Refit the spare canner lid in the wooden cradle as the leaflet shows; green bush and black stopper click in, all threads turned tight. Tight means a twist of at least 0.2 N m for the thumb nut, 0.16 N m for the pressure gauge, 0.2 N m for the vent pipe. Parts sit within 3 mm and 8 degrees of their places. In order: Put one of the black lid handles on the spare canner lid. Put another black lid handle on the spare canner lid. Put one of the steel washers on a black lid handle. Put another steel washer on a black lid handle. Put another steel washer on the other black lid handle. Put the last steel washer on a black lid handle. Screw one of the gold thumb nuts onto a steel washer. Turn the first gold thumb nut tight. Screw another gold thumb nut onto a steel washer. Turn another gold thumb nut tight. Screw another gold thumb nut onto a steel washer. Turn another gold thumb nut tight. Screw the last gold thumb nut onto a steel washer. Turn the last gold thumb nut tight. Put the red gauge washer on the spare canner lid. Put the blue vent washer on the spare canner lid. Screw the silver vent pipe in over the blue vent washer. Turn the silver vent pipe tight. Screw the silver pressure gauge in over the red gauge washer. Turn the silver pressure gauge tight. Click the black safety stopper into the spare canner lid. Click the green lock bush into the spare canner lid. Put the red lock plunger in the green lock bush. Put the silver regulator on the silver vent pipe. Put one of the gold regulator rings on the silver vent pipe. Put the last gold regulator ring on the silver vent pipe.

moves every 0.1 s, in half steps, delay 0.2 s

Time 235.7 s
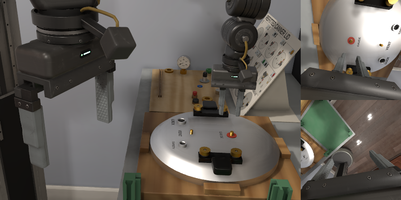C526 R475563345500600500449500414110e422472326 L553615474500600500401500515032e548509523

L492500645500496500500
L494500644e482476628
L494500644498496501500
L494500644
L493500642500496500500
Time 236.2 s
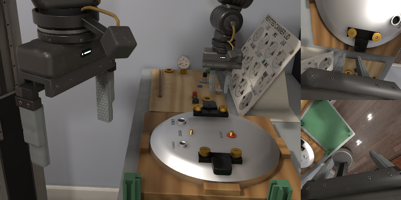C526 R475563345500600500449500414110e422472326 L552615506500600500401500513032e545504555

L494500644
L494500644501496502500
L493500647
L494504640500496500500
L493512635
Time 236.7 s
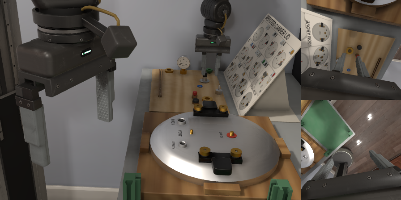C526 R475563345500600500449500414110e422472326 L550615546499600500400499509032e532499582

L495536611
L496558582500498500500e494518501
L499572548
L501570521500498500500
L499556505
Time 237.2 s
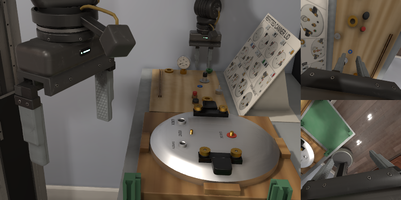C526 R475563346500600500449500414110e422471326 L549625570499600500400499507032e526500589

L498534501
L500514500
hold
hold
hold
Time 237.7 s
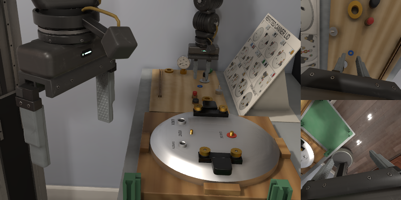C526 R475563345500600500449500414110e422471326 L549633571499600500400499507032e528506585

hold
L499516498
L498530501501500497500
L498534501
L501526502
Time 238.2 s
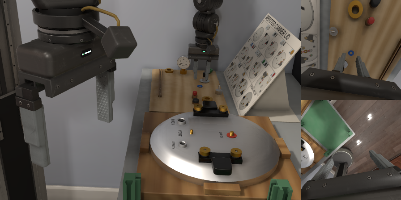C526 R475563345500600500449500414110e422471326 L549635571499600500400499507032e528509583

L502522499
L500518500
hold
L499504498
hold
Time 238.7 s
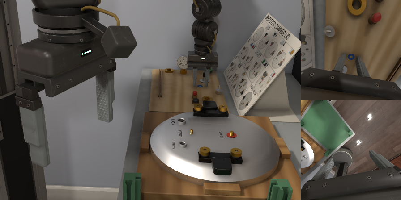C526 R475563345500600500449500414110e422471326 L549641571500600500400500507032e529513581

L500502500500500500497
hold
hold
L500502500500500500497
hold
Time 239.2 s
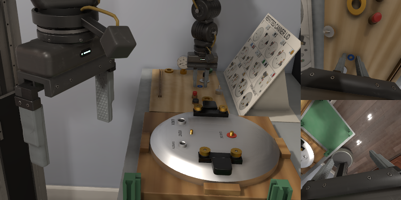C526 R475563345500600500449500414110e422471326 L549641571500600500400500507029e529513581

L500502500500500500497
hold
L500502500500500500497
hold
L500502500500500500497
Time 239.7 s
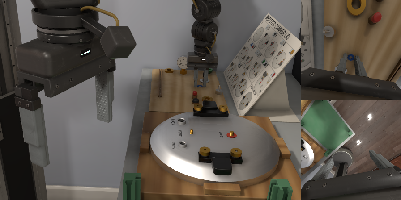C526 R475563345500600500449500414110e422471326 L549641571500600500400500507020e529513581

hold
hold
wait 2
L498490501500500500490
L500476500500500500490
L501456497500500500490
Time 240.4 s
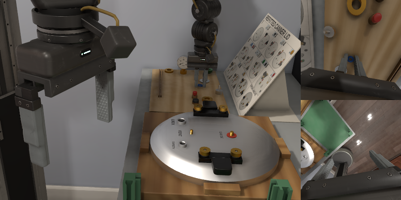C526 R475563345500600500449500414110e422471326 L549641571500600500400500507019e529513581

L497444488
L492444463
L487454433
L483464403
L479472381
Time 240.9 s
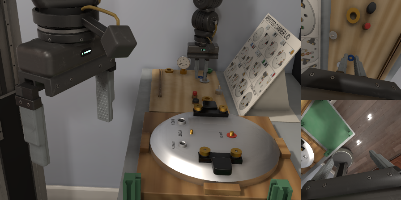C526 R475563345500600500449500414110e422471326 L547628562500600500400500507020e528504586

L478476371e537506449
L477476369e542512435
L477476369e542512427
L476476367e542514418
L476476367
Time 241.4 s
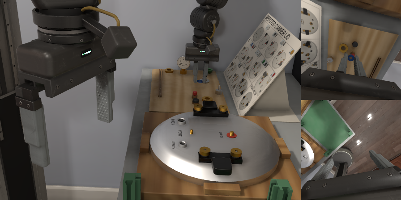C526 R475563345500600500449500414110e422472326 L542622530500600500400500507020e536505573

L476476367
L477476369
L477478369500498500500
L477478369
L476476367e520504371
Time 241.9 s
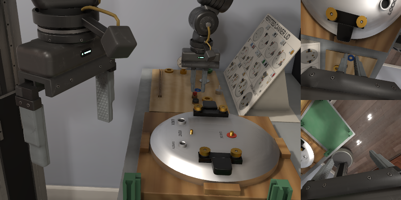C526 R475563345500600500449500414110e422472326 L536616498500600500400500506020e545509549

L477476369
L477476369
L477480378
L478484387
L481500411
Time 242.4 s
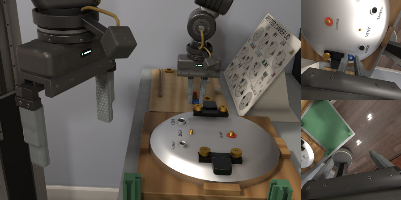C526 R475563345500600500449500414110e422472326 L530611469500600500400500506020e547510518

L487512433
L493522462
L498520485
L500514500
hold
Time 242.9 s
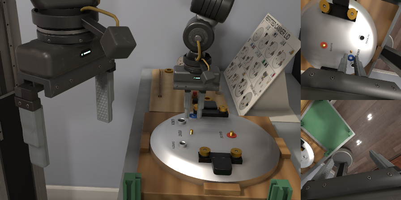C526 R475563345500600500449500414110e422472326 L527614454500600500400500506020e543513504

hold
hold
hold
hold
hold
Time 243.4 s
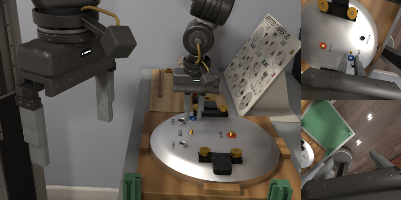C526 R475563345500600500449500414110e422472326 L527614454500600500400500506020e543514504

L500516500
L499532498
L497538499
L500530500
L500518500
hold
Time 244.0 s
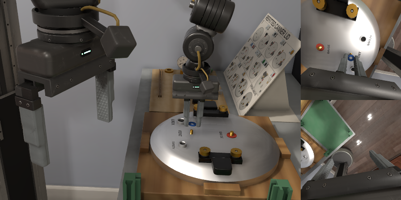C526 R475563345500600500449500414110e422472326 L527620454500600500400500506020e541518503

hold
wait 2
L500500500
L500504500
L498508501
L498510501
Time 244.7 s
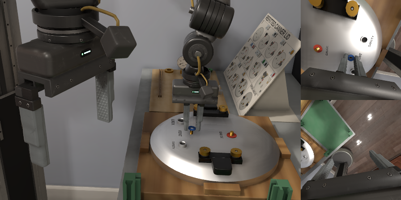C526 R475563345500600500449500414110e422472326 L527622454500600500400500506020e541518503

L500508500
L500508500
L500510500
L500510500
L500510500
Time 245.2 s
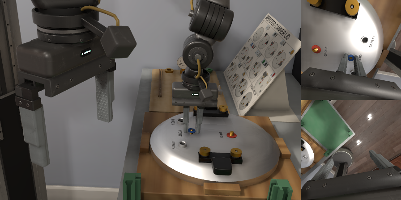C526 R475563345500600500449500414110e422472326 L527624454500600500400500506020e540520503

hold
hold
hold
L500502500500500500510
hold
hold
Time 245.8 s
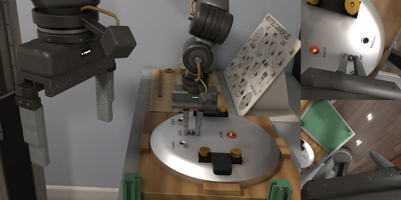C526 R475563345500600500449500414110e422472326 L527625454500600500400500506020e540521503

hold
L498496501
L498484501
L501466502500494500500
L500450504500482500500
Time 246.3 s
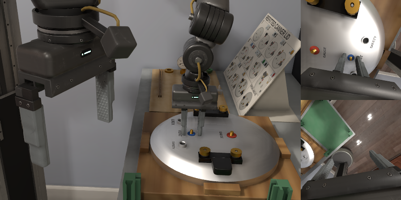C526 R475563345500600500449500414110e422472326 L527623454500600500400500506030e540520503

L507450519500470500506
L516460542500464500500
L526478573501458502500
L536488598501450502500
L540496616500440500500e512488617
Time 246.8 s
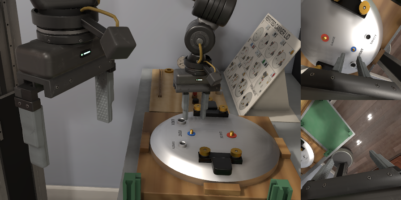C526 R475563345500600500449500414110e422472326 L531614464500600500403500477036e545515513

L544500623500436500500
L545500627500434500500
L545500627500434500500
L546500629500432500500
L546500629500432500500
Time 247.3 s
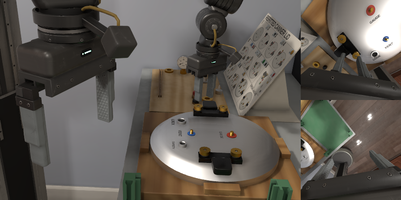C526 R475563345500600500449500414110e422472326 L542614495500600500430500429036e545512543

L544500626500434500500
L545500625500436500500
L546500626502434499500e468474585
L546498626502434499500e469472575
L544500626500434500500
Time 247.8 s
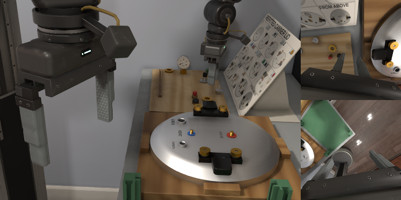C526 R475563345500600500449500414110e422472326 L553614523500600500474500403036e538507570

L544506626500436500500
L540520612500440500500
L532540588500446500500
L521558558502454499500
L511564530502464499500
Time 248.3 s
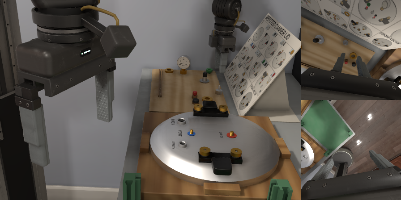C526 R475563346500600500449500414110e422472326 L563619553499600500531500405036e531505581

L505556511502476499500
L502538503
L500520500
L498508501499500498500
L497502499
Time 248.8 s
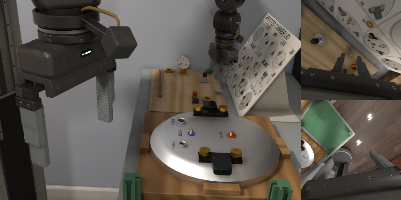C526 R475563345500600500449500414110e422472326 L565629555500600501544501410036e531513577

hold
L501498497500500500500
hold
hold
hold
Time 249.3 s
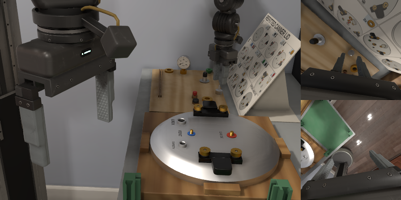C526 R475563345500600500449500414110e422472326 L564630555500600500545500410036e531513578

L500516500
L500530500
L499538498
L502536499
L501530497
L500522500
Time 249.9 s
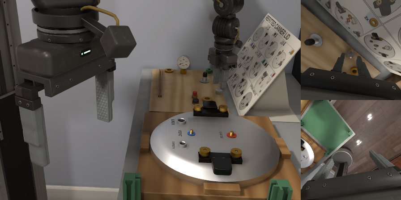C526 R475563345500600500449500414110e422472326 L564635555500600500545500410036e531518574

L498516501
L499514503
L500510500
hold
hold
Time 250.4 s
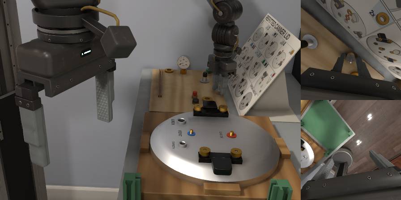C526 R475563345500600500449500414110e422472326 L564640555500600500545500410036e531521571

L500498500500500500479
hold
hold
hold
hold
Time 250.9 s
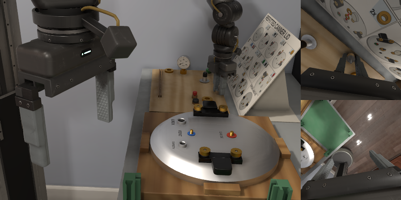C526 R475563345500600500449500414110e422472326 L564641555500600500545500410024e531521571

hold
L500488500500498500500
L499476498500494500500
L495462489500486500500
L490458471500478500500
L481456446500468500500e505474511
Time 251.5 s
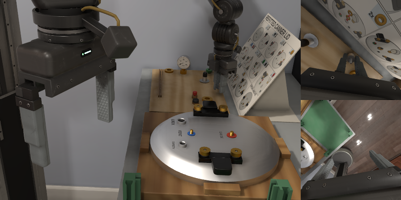C526 R475563345500600500449500414110e422472326 L564637554500600500549500413024e531518574

L471458422500458500500e511482498
L464458398499450503500
L459458387499444503500
L458456381500440500500
L458456381500440500500
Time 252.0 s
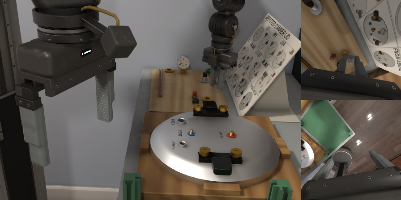C526 R475563345500600500449500414110e422472326 L557626534500600500577500436024e533515573

L456456377500440500500
L457456379501440502500
L456458377501438502500e527516418
L459462378500438500500e527514406
L455466375500440500500e534496390
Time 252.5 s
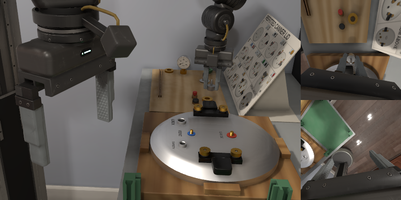C526 R475563345500600500449500414110e422472326 L546615505500600500598500483024e538519558

L455468375500440500500e538476378
L456472377501440502500e534468367
L457480379501440502500e520478366
L457492383501442502500e505486370
L460502391500448500500e494494382
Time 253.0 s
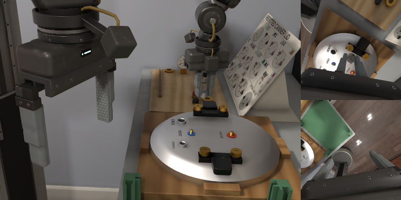C526 R475563345500600500449500414110e422472326 L534608471500600500592500538024e546515528

L469514414499458498500e486508408
L476524437499468498500
L486526466498482501500
L494522487
L502512499
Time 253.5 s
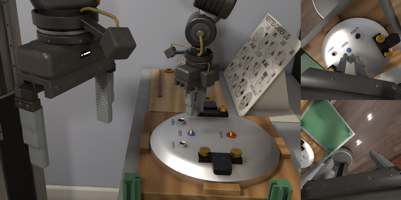C526 R475563345500600500449500414110e422472326 L528612454500600500578500562024e543517507

L500506500
hold
hold
hold
hold
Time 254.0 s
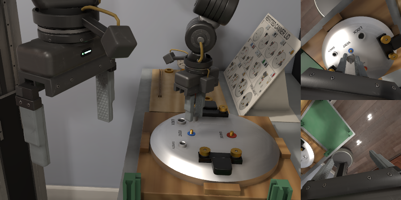C526 R475563345500600500449500414110e422472326 L528613454499600500578501562024e542519507

hold
L499516503
L498532504502500499500
L495538503
L497530499499500498500
L498520501
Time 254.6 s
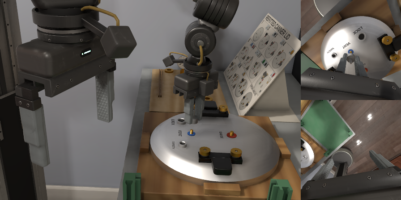C526 R475563345500600500449500414110e422472326 L527618454500600501578500562024e541522506

hold
hold
hold
hold
L500500500
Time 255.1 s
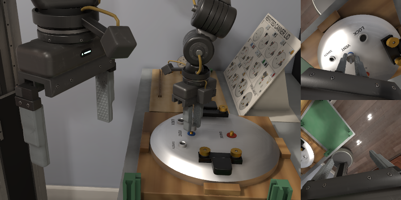C526 R475563345500600500449500414110e422472326 L527621454500600500578500562024e540523507

L499504498
L499508498
L500508500
L501508502
L500500500
hold
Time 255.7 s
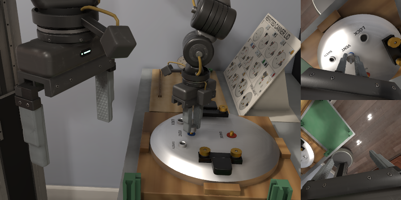C526 R475563345500600500449500414110e422472326 L527622454500600500578500562024e539524506

hold
L501500502
hold
hold
L499500503
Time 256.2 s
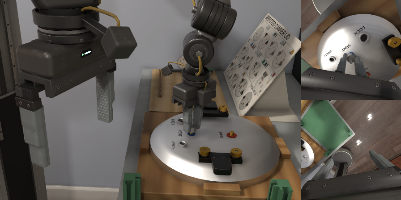C526 R475563345500600500449500414110e422472326 L527622454500600500578500562024e539524507

L499498503
hold
hold
L498500501
L498506501
L500510500
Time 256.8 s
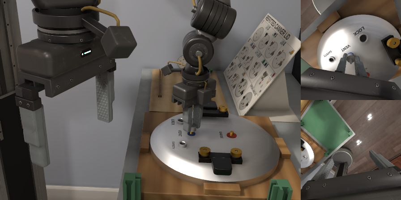C526 R475563345500600500449500414110e422472326 L527622455500600500578500562024e540524507

L500512500501500502500
hold
L498502501
L498502501
hold
hold
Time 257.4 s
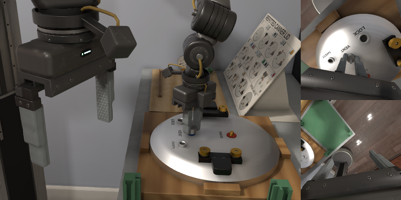C526 R475563345500600500449500414110e422472326 L527623455500600500578500562024e539525507

L498500501500522500500
L498500501500548500500
L498500501500582500500
L498500501500604500500e508472483
L498500501500616500500
L498500501500614500500
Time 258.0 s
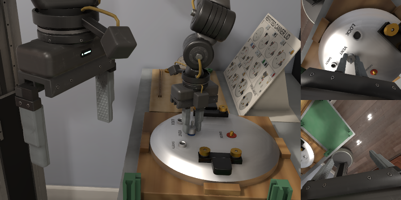C526 R475563345500600500449500414110e422472326 L527623455500600500600500508024e540521505

L498500501500590500500
L498500501500560500500e504482488
L498500501500544500500
L498500501501540502500
L498500501501540502500
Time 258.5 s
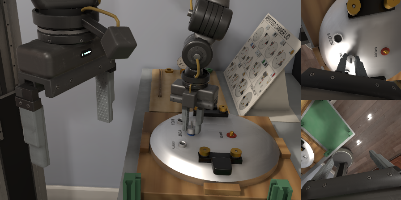C526 R475563345500600500449500414110e422472326 L527623455500600500585500447024e541516501

L498500501500544500500
L498500501500568500500
L498500501500598500500e503472477
L499500503501616502500e501480483
L499500503501618502500e500494493
